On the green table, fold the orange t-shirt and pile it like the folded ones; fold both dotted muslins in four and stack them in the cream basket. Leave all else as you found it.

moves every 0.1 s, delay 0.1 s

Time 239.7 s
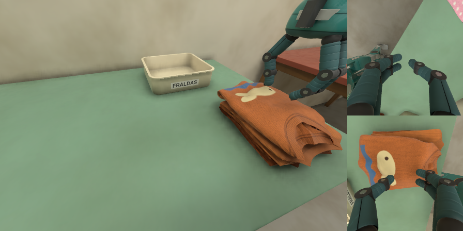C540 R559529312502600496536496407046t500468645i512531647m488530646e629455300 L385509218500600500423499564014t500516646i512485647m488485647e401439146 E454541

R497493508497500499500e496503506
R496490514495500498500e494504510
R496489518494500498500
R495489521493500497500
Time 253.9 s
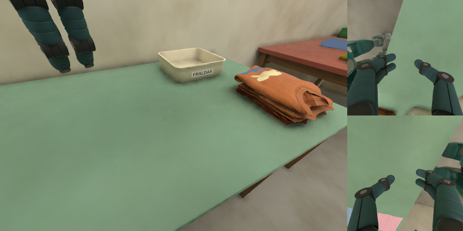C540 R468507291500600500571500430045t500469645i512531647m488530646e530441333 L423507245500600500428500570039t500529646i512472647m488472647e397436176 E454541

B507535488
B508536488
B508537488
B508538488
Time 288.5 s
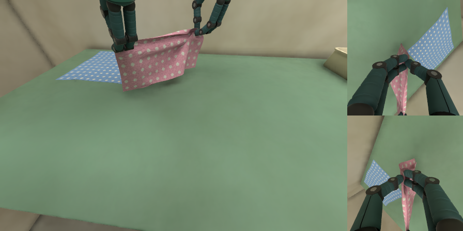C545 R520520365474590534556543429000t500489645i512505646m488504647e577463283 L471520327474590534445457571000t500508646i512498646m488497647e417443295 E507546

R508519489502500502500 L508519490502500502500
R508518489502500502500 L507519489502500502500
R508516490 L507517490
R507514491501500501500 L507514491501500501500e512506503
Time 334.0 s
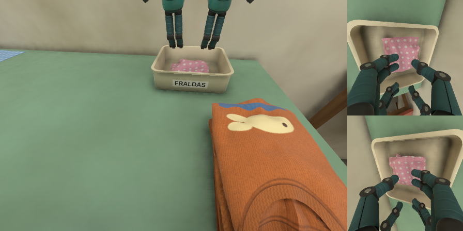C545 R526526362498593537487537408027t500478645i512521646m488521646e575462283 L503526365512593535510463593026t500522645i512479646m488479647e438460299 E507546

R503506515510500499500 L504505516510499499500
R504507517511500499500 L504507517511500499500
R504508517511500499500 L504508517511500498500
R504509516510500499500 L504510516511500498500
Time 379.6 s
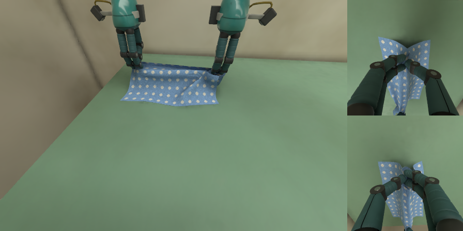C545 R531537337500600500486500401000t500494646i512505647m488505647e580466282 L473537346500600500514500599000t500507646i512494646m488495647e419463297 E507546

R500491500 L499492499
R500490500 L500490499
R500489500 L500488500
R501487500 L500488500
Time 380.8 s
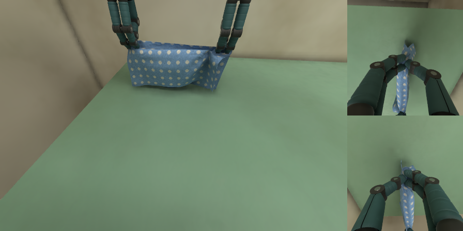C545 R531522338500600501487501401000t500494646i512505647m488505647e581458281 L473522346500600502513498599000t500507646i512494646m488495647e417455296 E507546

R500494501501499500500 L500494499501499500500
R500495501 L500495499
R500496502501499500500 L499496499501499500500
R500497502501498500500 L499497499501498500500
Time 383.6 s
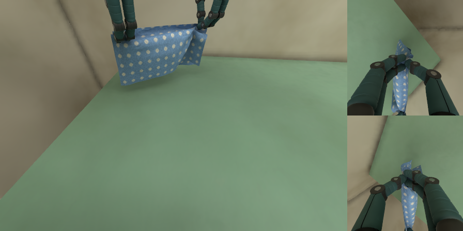C545 R521515364480593531551537422000t500494646i512505647m488505647e573460284 L471515333480593531449463578000t500507646i512494647m488495647e413445294 E507546

R496500506502495501500 L502500497502495502500
R497499505501496501500 L501500498502496501500
hold
R500500501501500500500
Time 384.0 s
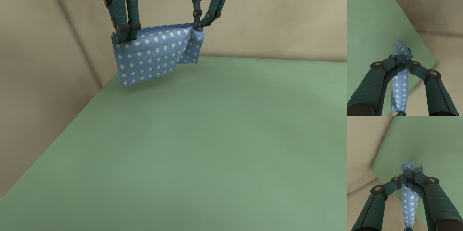C545 R519515367475592532556540427000t500494646i512505647m488505647e571461284 L472515331475591532444459572000t500507646i512494647m488495647e416445295 E507546

hold
hold
R500500500
hold
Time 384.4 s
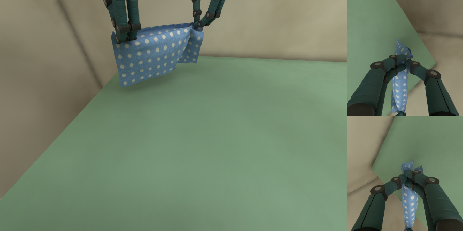C545 R519515367475591532556541428000t500494646i512505647m488505647e572461284 L472515331475591533444459572000t500507646i512494647m488495647e416445295 E507546

hold
hold
L500500500
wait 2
R501503499 L501503499500500501500
R502506498 L501506498
R503510497501500501500 L502509497501500501500
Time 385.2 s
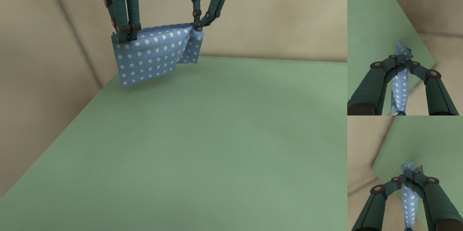C545 R519516367475591532556541428000t500494646i512505647m488505647e572462284 L472515331475591533444459572000t500507646i512494647m488495647e417446295 E507546

R503512497 L503512496
R504515494501500501500 L504515494501500501500e507504502
R505516493502500502500 L505516492502500502500
R508517491502500502500 L507516491
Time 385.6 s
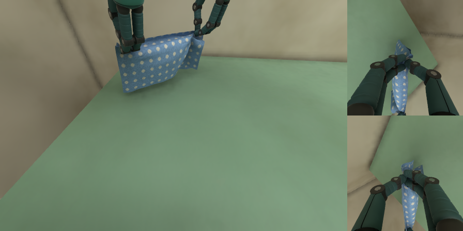C545 R520521365474591534555542428000t500495646i512505647m488505647e576465283 L474521330474590534445457572000t500507646i512494647m488495647e419448296 E507546

R508518490502500502500 L508517490502500501500
R508516490 L508516489502500501500
R509515488501500501500 L508515488502500501500
R509515488501500501500 L508515488501500501500
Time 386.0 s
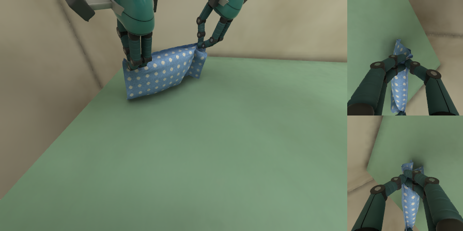C545 R523528361472589537554546430000t500495646i512505647m488505647e584469280 L477528325472589537446454570000t500507646i512494647m488495647e423452297 E507546

R510515488502500501500 L509515488501500501500
R509515488502500501500 L509515488501500501500
R509516488 L509515488501500501500
R509515489501499501500 L509515489502500501500
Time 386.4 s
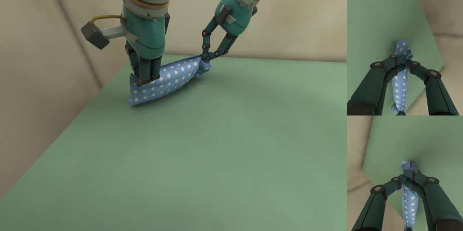C545 R528535355470587539553549431000t500495645i512505647m488505647e593473275 L481535320470587538447451569000t500507646i512494647m488495647e430458299 E507546

R509516488501500501500 L508516489502500501500
R509515488501500501500 L509516488501500501500
R509515488501500501500 L509515488501500501500
R509514488501500501500 L509513487
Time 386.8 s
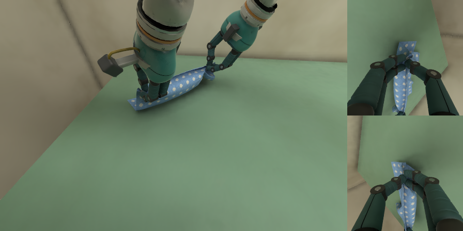C545 R531541351469586540553550432000t500495645i512505647m488505647e598476272 L485541315469586540447449568000t500507645i512494647m488495647e435462299 E507546

R510513487 L509512487500500501500
R510511487 L510511487
R511509487500500501500 L511510486
R511508486 L511508486501500500500e515506499
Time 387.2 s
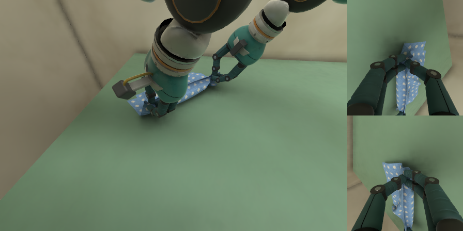C545 R536547345469586541552552432000t500495645i512505647m488505647e605479267 L489547309468585541448448568000t500507645i512494647m488495647e442468299 E507546

R512507485 L511507485e515505499
R512507485 L511506485
R512506485 L512506484
R510504487 L510505486
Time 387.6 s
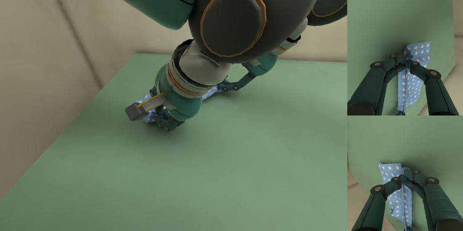C545 R540550339468585541552552432000t500495645i512505647m488505647e609479263 L494550304468585542448447567000t500507645i512494647m488495647e447470298 E507546

R508503489e509496493 L508503489
R507502492 L507502492
R505501494 L505501494
hold
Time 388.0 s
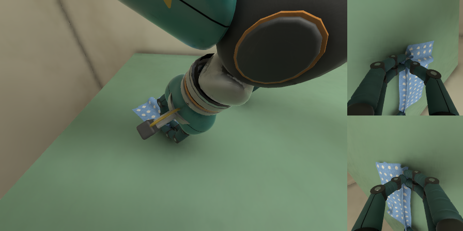C545 R544552334468585541552552432000t500495645i512505647m488505647e613478260 L498551299468585542448447567000t500507645i512494647m488495647e452473298 E507546

R500500499 L500500499
hold
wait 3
R500499500
R500499501 L500499500
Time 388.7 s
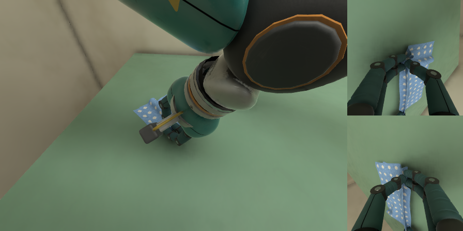C545 R545552333468585541552552432000t500495645i512505647m488505647e614478259 L498552298468585542448447567000t500507645i512494647m488495647e453473297 E507546

hold
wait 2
Rt500515491i500488494m500488494 Lt500489494i500507496m500507496
Rt500500497i500502498m500502498 Lt500503498i500495499m500495499
Rt500482500i500518500m500518500 Lt500517500i500482500m500481500
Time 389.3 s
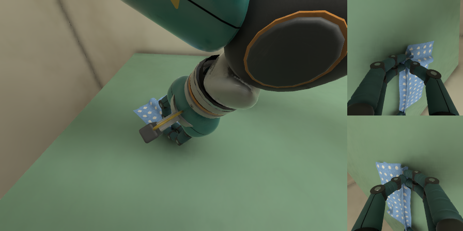C545 R545551334468585541552552432000t500494645i512505647m488505647e614478259 L498551298468585542448447567000t500507645i512494646m488494646e453473297 E507546

Rt500476500i500522500m500522500 Lt500523501i500478501m500477501
Rt500478501i500522501m500522501 Li500482501m500481501
Ri500512500m500512500 Lm500490500
Rt500496500
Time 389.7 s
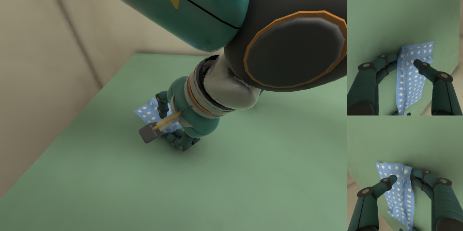C545 R545551334468585541552552432037t500472645i512526646m488525646e614478259 L498551298468585542448447567037t500528646i512474647m488474647e453473297 E507546

Rm500504500 Li500497500m500497500
Ri500503501 Li500497500m500497500
Ri500504501m500504501 Li500496501
R501501499m500505501 Lm500496501
Ri500505501 L501500499i500496501
R501501498m500505501 Lm500496501
R502500498i500505501 L501500498i500495500
R502500497m500505501 L502499498m500496501
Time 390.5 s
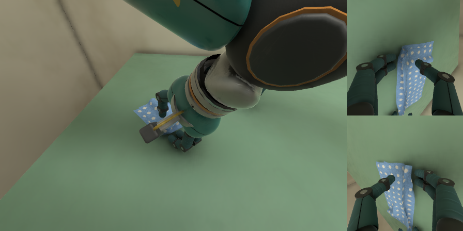C545 R545551333468585541552552432042t500470645i512529646m488529646e614477259 L498551297468585541448448567041t500530646i512472646m488472646e453473297 E507546

R502500497 L502499498
R503500498 L502499498
R503500498 L502499498
R503499497 L502499498i500499501
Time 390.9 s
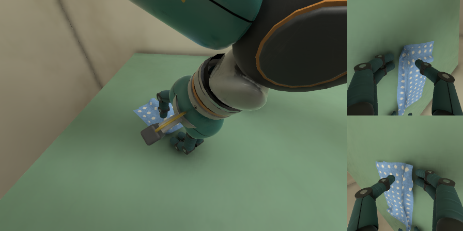C545 R546550332468585541552552432044t500470645i512530647m488530647e615477258 L499551296468585541448448567044t500530646i512468646m488469647e454473297 E507546

R503498496 L503498497i500502500
R503497496i500501500m500501500 L504497495m500501500
R504496495500500499500i500498500m500498500 L504495494499500499500i500503500m500502500
R504495494499500499500m500497500 L504494495
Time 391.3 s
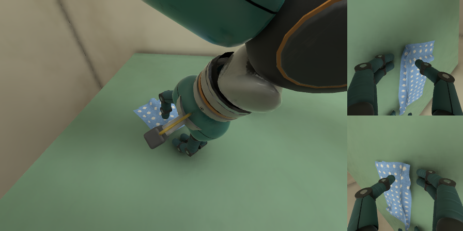C545 R547550331468585541552552432045t500470645i512532647m488532647e616476257 L500550295468585541448448567044t500530646i512470647m488469647e455473297 E507546

R503493495498500499500 L503494496498500499500i500501500
R502493497 L503494496
R501492499499500499500 L501493498498500499500
R501492499498501498500 L500492500498501498500
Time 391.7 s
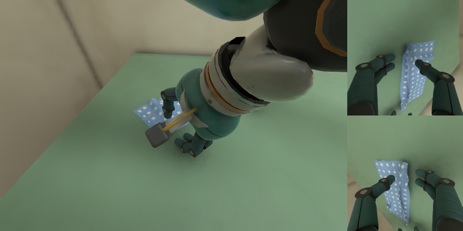C545 R548547329469587540553550431043t500470645i512530647m488530647e618474256 L502547293469587539447450569043t500530646i512471647m488470647e455472297 E507546

R501491500496502497500 L498490503497502497500
R501490500495503497500 L496490504496503497500
R501489500495504496500 L495489505495504497500
R501489499494505496500 L494488507494505496500
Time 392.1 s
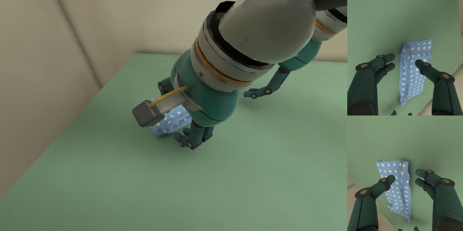C545 R549543328474590535552544427043t500470645i512530647m488529647e617471258 L501543294474590536448456573043t500530646i512471647m488470647e451469298 E507546

R501487499493506496500 L493487509493506495500
R500486499492506495500 L492487510492507495500
R499485500492507494500 L490486512491507495500
R500485500491508494500 L489485513491507495500
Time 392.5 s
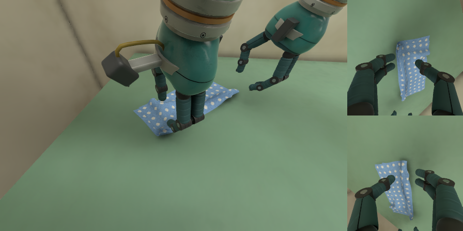C545 R549537328484595527548532418043t500470645i512530647m488529647e614467261 L498537298484595528452468582043t500530646i512471647m488470647e439464299 E507546

R500485500490508495500 L490485514491508495500
R500486501491508496500 L491486514491508496500e474488496
R499488501492507496500 L492488513492507496500
R499491501493505497500 L494490511493505497500
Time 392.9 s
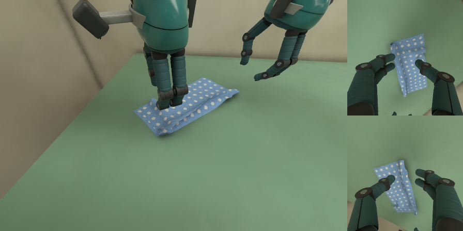C545 R550530328494599514539516409043t500470645i512530647m488529647e607462268 L493530304494599515462484591043t500530646i512471647m488470647e424458298 E507546

R498494500495504498500 L494494508495504498500
R499495500497503499500 L497496505497503499500
L499498502
hold
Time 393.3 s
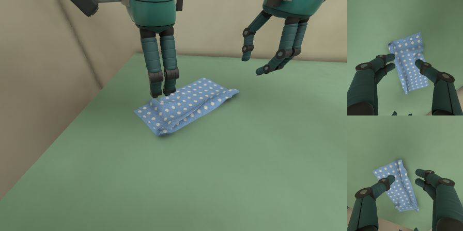C545 R549528327496600509535510407043t500470645i512530647m488529647e604461270 L492528306497600509465490593043t500530646i512471647m488470647e421458297 E507546

hold
R500501499500502500500 L499500503500502500500
R499501496500504500500 L498501506500504500500
R498501494499507500500 L498501509499506499500
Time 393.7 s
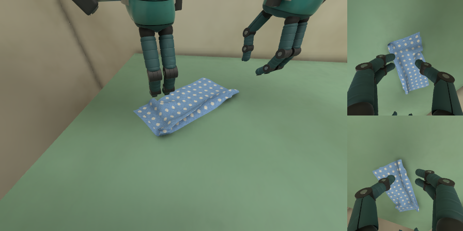C545 R549528327497600509532510406043t500470645i512530647m488529647e605461270 L491528307497600509468490594043t500530646i512471647m488470647e420458297 E507546

R497501493498509500500 L498501512499509499500
R494502491498511500500 L498502515499511499500
R493502489498513500500 L499503517499513499500
R492503488498515501500 L500503519498515499500
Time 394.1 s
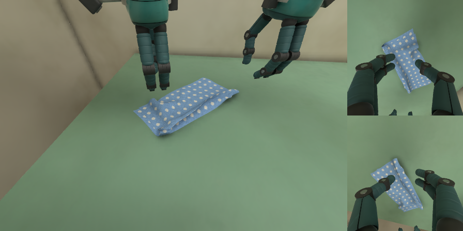C545 R547529323498600507519508402043t500470645i512530647m488529647e604461270 L491529313499600508481492598043t500530646i512471647m488470647e419458297 E507546

R490503488498516501500 L501503520498516498500
R488504489498516501500e496499503 L502503520498517498500
R487504490498517501500 L502504519498517499500
R487504491498516501500 L504504517498516499500
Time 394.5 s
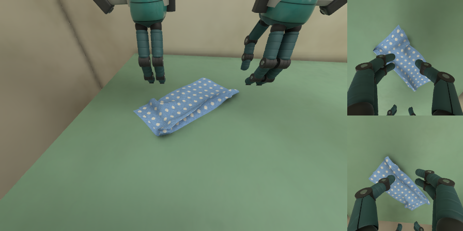C545 R543530318498600505495505400043t500470645i512530647m488529647e603461270 L491530321503600504505496600043t500530646i512471647m488470647e419460297 E507546

R487504492498515501500 L505504516499516499500
R487505493498515501500 L506505514499515499500
R487505494499514501500 L506505512499514500500
R486505495499513502500 L506505511499514500500
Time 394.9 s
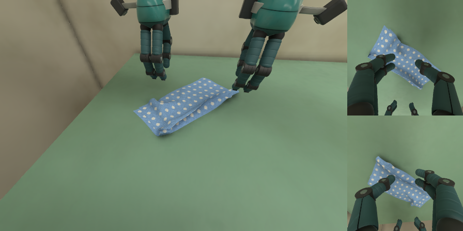C545 R537532315497600503471502404043t500470645i512530647m488529647e601462272 L493532328505600500528498596043t500530646i512471647m488470647e423462298 E507546

R487505496499513502500 L506505510499513500500
R487505498500513501500 L506506508499512499500
R487505499500511501500 L507506506499511499500
R488506500500510501500 L507506505500511500500
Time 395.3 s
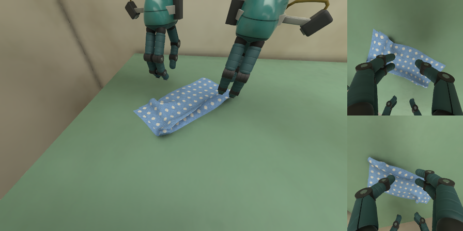C545 R530535313495600503452500412043t500470645i512530647m488529647e597465274 L497535332505600497548500588043t500530646i512471647m488470647e429465299 E507546

R489506500500510501500 L507505504500510500500
R489507501500510501500 L508506503500510499500
R489507502501510501500 L508507502500510499500
R488508502501510500500 L508508502500510499500
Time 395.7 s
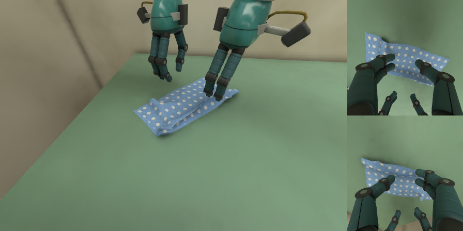C545 R525538314494600504439500421043t500470645i512530647m488529647e593467276 L500538333505600496561500579043t500530646i512471647m488470647e433467299 E507546

R489508503501510500500 L508508501499509499500
R490509504500509501500 L507508499499509500500
R491509504500508501500 L507509499500509500500
R492508504501507500500 L506509499500508499500
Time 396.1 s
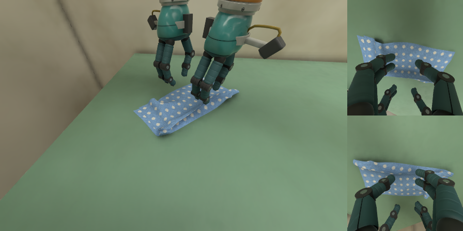C545 R521541315494600505429499429043t500470645i512530647m488529647e590469277 L503541333505600494571500571043t500530646i512471647m488470647e437469299 E507546

R492508504501507500500 L505509498500506499500
R494509503501505500500 L504508499500505500500
R496509503500504500500 L503508499500504500500
R498508502 L502508499
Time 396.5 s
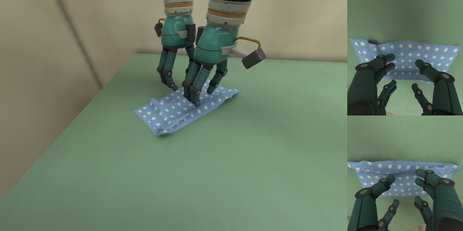C545 R518545317495600506424500436043t500470645i512530647m488529647e587472278 L505545333505600494577500564043t500530646i512471647m488470647e439471299 E507546

R499507501 L500508500
R500507500 L500507500
R500507500 L500507500
R500508500 L500508500
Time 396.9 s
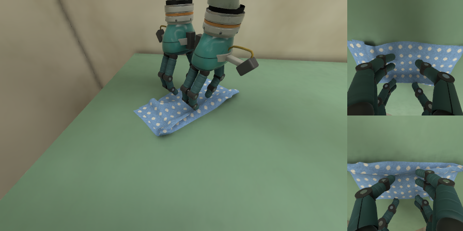C545 R518548317495600506423500437043t500470645i512530647m488529647e585475279 L505548333505600494577500563043t500530646i512471647m488470647e440474298 E507546

R500507500 L500508500
R500507500 L500507500
R500506500 L500506500
R500506499 L500506499
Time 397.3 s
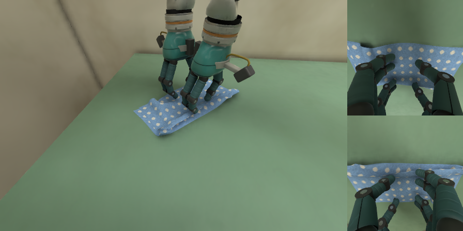C545 R518551317495600506423500437043t500470645i512530647m488529647e585476278 L505551333505600494577500564043t500530646i512471647m488470647e441476298 E507546

R500505499 L500505500
R500505500 L500504500
R500504501 L500503500
R500503500 L500503500
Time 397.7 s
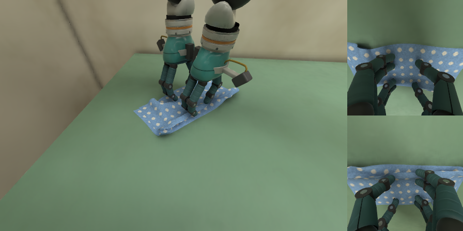C545 R518553317495600506423500437043t500470645i512530647m488529647e585477278 L505553332505600494577500563043t500530646i512471647m488470647e441476298 E507546

Ri500499499
L500501500
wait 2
Rm500500499
R500501501t500504500i500496500m500494499 L500501500t500494499i500505500m500506499
R500502501m500495500 L500502500
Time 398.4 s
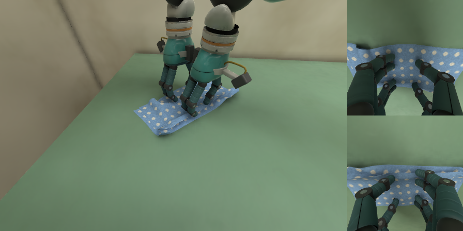C545 R518554317495600506423500437041t500470645i512529646m488528646e584478278 L505554333505600494577500564040t500529646i512472646m488471647e441477298 E507546

R500502500t500504500 Lt500495500m500506500
Rt500504500i500496500m500496500 L500502501t500496500i500505500m500505500
Rt500504500m500495500 Lt500496500m500505500
Rt500504500i500496501m500495500 Lt500496500i500504500m500505500
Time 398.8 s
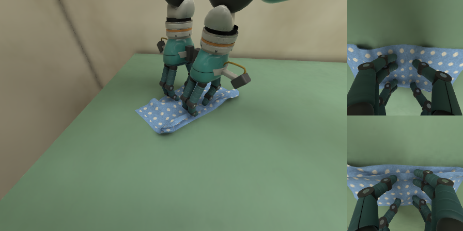C545 R518554317495600506423500437033t500475645i512526646m488523647e584478278 L505554333505600494577500564030t500524645i512476646m488478647e442477298 E507546

Rt500504500m500495500 Lt500496500i500504500m500505500
Rt500504500i500496501m500495500 Lt500496500i500504500m500505500
Rt500504500i500496500m500495500 Lt500496500m500505500
R501503501501500500500t500504500i500495500m500495500 Lt500496500i500504501m500505500
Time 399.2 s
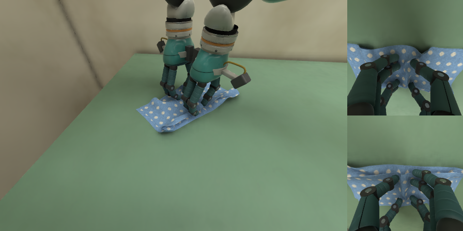C545 R517554317495600506423499437024t500479645i512522646m488518647e584478278 L505554333505600494577500564020t500519645i512480646m488483647e442477298 E507546

Rt500504500i500495500m500495500 Lt500496500m500505500
Rt500504500m500495500 Lt500496500i500504501m500505500
Rt500505500i500496500m500495500 Lt500496500i500504500m500505500
Rt500505500i500496500m500495500 Lt500496500i500505500m500505500
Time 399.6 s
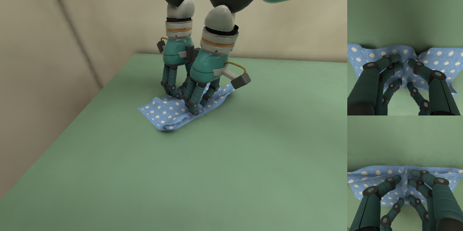C545 R517554317494600506423500437015t500483645i512519646m488512647e585478278 L505554333505600494577500564011t500514645i512484646m488489647e442477298 E507546

Rt500505500i500496500m500495500 Lt500496500m500505500
Rt500505500i500495500m500494500 Lt500495500i500504500m500506500
Rt500506500m500494500 Lt500495500i500504500m500506499
Rt500504500i500499500m500493499 Lt500495500i500504501m500506500
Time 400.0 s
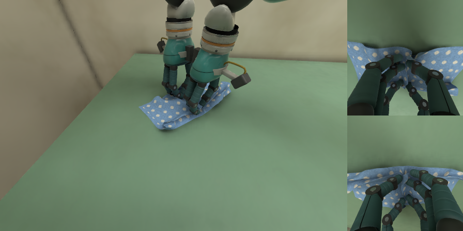C545 R517554317494600507423500437009t500487646i512518647m488508648e585478278 L505554333505600494577500564002t500510646i512488646m488494647e442477298 E507546

Rt500502499i500499500m500497499 Lt500494500i500504501
Rt500506498i500495499m500495498 Lt500498499i500505500m500505499
Rt500509497i500492498m500493497 Li500506500m500504498
Rt500510496m500492496 Li500506500
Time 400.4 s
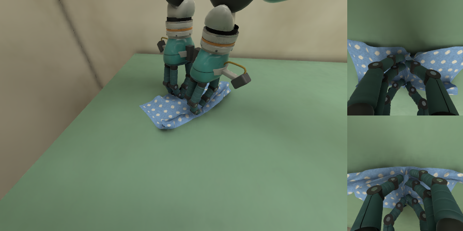C545 R517554318494600507423500437004t500490646i512516647m488505647e585478278 L505554333505600494577500564000t500510647i512492647m488496648e442477298 E507546

Li500506500
Li500506500
Lt500495498i500502499m500504498
Ri500494498 Lt500492497i500504498m500507497
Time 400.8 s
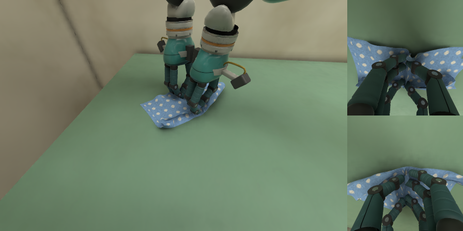C545 R517554317494600507423500437002t500491645i512516646m488504647e585478278 L505554333505600494577500563000t500511647i512496647m488496648e441477298 E507546

Lt500489495i500506497m500509496
Li500506497
hold
hold
